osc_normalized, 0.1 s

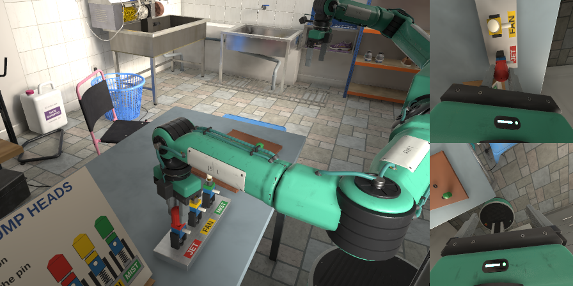R 549 -171 317, 0 0 -100, 0 -100 0, 110. L 448 681 125, 1 -1 -100, -100 2 -1, 30. Camera 30 1045 642, 56 -66 -50, -75 -66 3

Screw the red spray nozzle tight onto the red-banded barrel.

[0.000, 0.000, 0.000, 0.000, 0.000, 0.000, -1.00, 0.000, 0.000, 0.000, 0.000, 0.000, 0.000, 0.56]
